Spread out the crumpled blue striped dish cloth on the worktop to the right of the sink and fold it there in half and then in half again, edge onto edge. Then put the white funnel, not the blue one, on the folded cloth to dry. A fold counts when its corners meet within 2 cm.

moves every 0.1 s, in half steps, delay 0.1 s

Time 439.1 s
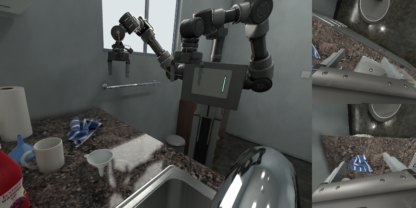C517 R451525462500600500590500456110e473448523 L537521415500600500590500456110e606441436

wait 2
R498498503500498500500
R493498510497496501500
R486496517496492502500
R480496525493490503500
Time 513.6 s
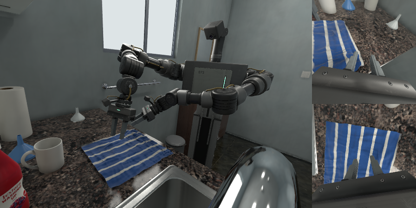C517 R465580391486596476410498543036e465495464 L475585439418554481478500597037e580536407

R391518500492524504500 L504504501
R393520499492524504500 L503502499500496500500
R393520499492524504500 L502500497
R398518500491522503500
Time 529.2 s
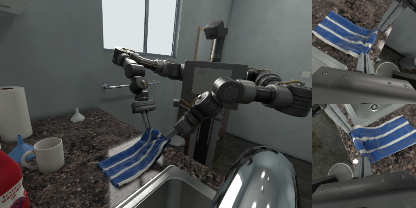C517 R500574409531582452416500446003e448497494 L520574391441577524538500592003e623521375

R495458494 L494456491
R499478494 L498478496
hold
R500500500
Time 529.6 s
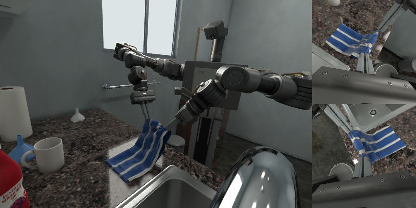C517 R499564408531582452416501446003e449491495 L519564389440576523536500593003e623516375

hold
hold
L500500500
hold
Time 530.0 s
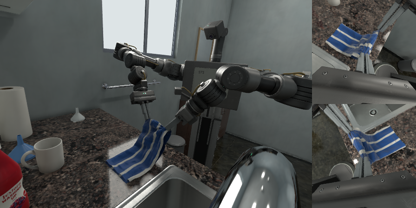C517 R499564408531582452416500446003e449491495 L519564389440576523536500593003e623516375

R500502500
hold
hold
R500500500
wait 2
R505500506 L505500506
R513498514 L513498514
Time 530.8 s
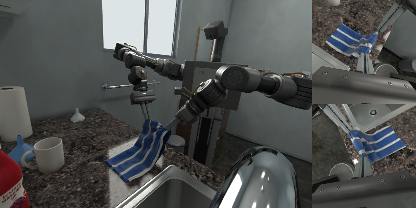C517 R499565408531582452416501446003e449491495 L519564389440576523536500593003e623516375

R522494525 L523496523
R529492532 L529494532
R532492534 L532492534
R532494534 L530492533
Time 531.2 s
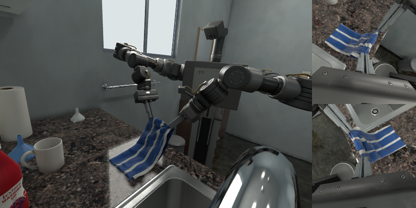C517 R504564413531582452416500446003e449491497 L524564394439576523536500593003e626517373

R525496527 L525496527500500500500
R516498519 L518498520
R509498508
hold
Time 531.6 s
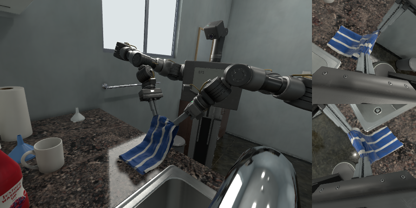C517 R508563418531582452416500446003e449490498 L529563400439576523535500594003e630517372

L500500500
hold
R500500500
R495502494 L496502495500498500500
R484508481e502500494 L487506484501496503500
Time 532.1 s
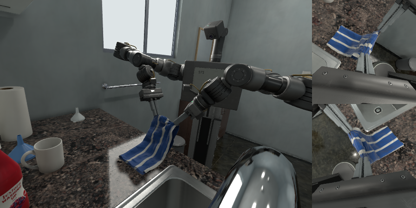C517 R508563417531582452416500446003e449490498 L528563399439576523535500594003e630517372

R469514464500498500500 L471514465501494506500
R452522443 L457522446503490507500
R441528430500498500500 L446528434503488507500
R438532425 L444532430502488508500
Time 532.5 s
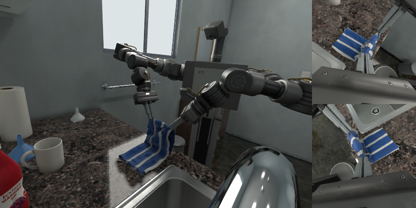C517 R501566409532582452416501445003e449492495 L522566391436574521531500595003e628520373

R443538431 L446538434502488508500
R449548440499498502500e510526458 L452546440502488508500
R454556446e511530456 L455554445502488508500
R458560449e512538455 L459562447500490507500
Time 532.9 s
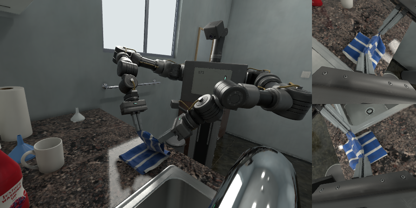C517 R489575395533582453417500444003e451497487 L511575378431570517523500597003e621525375

R464556458498500499500e511532464 L464554453500492507500
R473542469e509524472 L474542467499494504500
R484524481500500500500e506520480 L484524481501496503500
Re503508492
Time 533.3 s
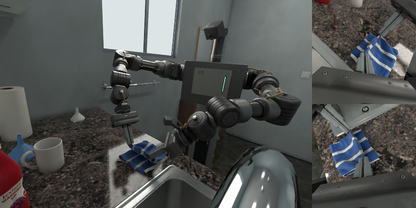C517 R482586387533582453418501443003e453505478 L504585370427567514518500598003e614532379

L501500498
hold
hold
R497506498 L496506495
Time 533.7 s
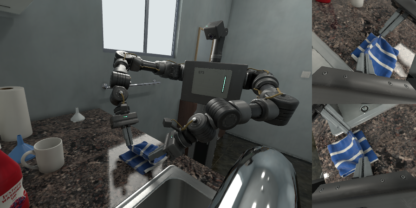C517 R482586387533582453418500443003e453505478 L504585369427567514518500598003e614533379

R493514493 L493512493
R487524486 L487522486
R482528480 L485530480500498500510
R482528480 L485530480500498500504
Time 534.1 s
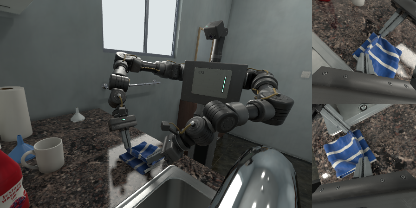C517 R480589385533582453418501443003e454506477 L502589367427567514518500598003e611533381

R486522485500500500510 L487524484500500500511
R492512490 L491512492
R496504495499500502519 L496504495498500499518
hold
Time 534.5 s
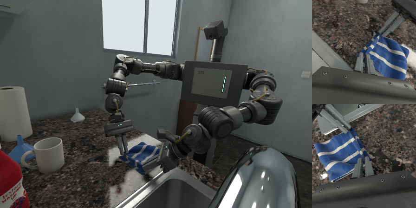C517 R478594382533582453418501443015e455510473 L500593364427567514518500598014e605534384

R498498496500500500500 L498500496
R494500491 L494500491
R490500486 L487500486
R485502483 L485502483
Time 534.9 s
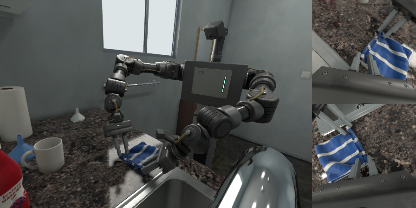C517 R477593380533582453418500443022e456510472 L499593363427567513518500598022e603534386

R485504483 L484502481
R487506486 L489502485
R493508493500500500506 L493502493499500502506
R499502497 L499500497
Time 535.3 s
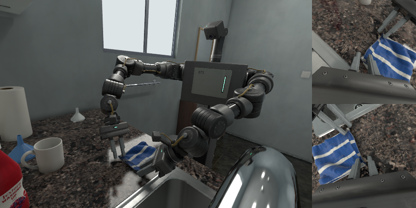C517 R474594377533582453418501443022e458511469 L496594360427567513518500598022e595532391

R501490498500500500511 L501492498500500500511
R502468501 L503470499
R502446504 L502448504
R509426511 L509428511
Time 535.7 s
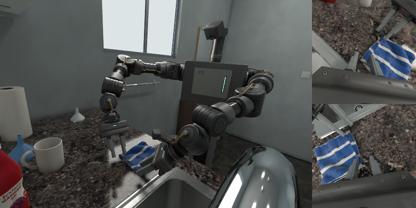C517 R474589377533582453418501443033e457508470 L496588359427567513518500598033e596529389

R515416517 L515418520
R516426519 L518426520
R515448517 L515448517
R508474510500500500500 L506472509
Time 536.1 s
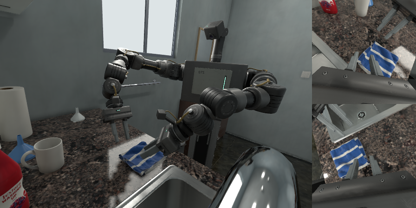C517 R477574381533582453418500443033e456499475 L499574363427567513518501598033e606523383

R501492503
hold
hold
hold
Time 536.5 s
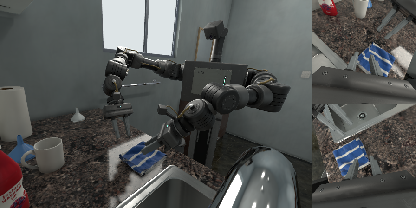C517 R477574381533582453418500443033e456499476 L499573363427567513518500598033e606522382

hold
L501518506500500500484
L499538509500500500467
L498558513
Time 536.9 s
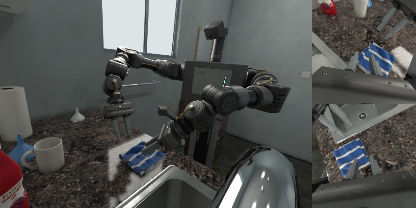C517 R477573381533582453418500443033e456499476 L499575364427567513518500598033e606523382

L497562515
L500566514
L499556509
L499546504
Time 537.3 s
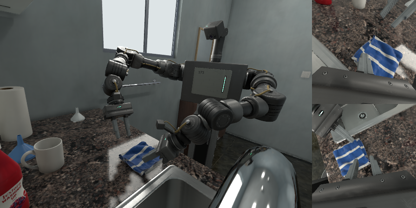C517 R477573381533582453418500443033e456499476 L499588367427567513518500598000e606531383

L499532502
L499518497
L499506494
L497500491
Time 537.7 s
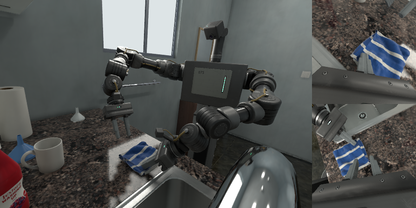C517 R477573381533582453418500443033e456499476 L498594367427567513518500598000e605535385

L496498488
L496498488
L497500491
hold
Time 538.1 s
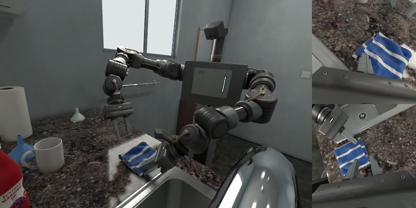C517 R477573381533582453418500443033e456499476 L497594364427567513518500598000e602534386

hold
hold
L499498497
L497498493
L494498491
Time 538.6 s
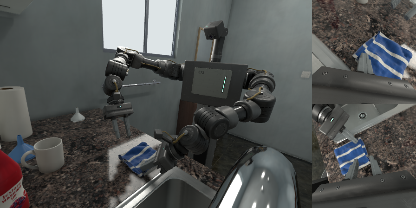C517 R477573381533582453418500443033e456499476 L497594364427567513518500598000e601534387

L492496490
L493486493
L496476495
L505464503
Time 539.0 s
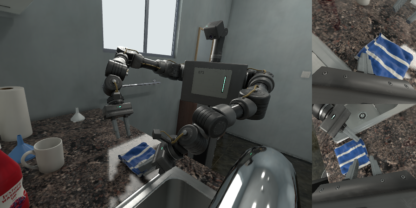C517 R477574381533582453418500443033e456499476 L496591362427567513518500598000e598532389

L514454512
L517448517
L519454518
L513470514
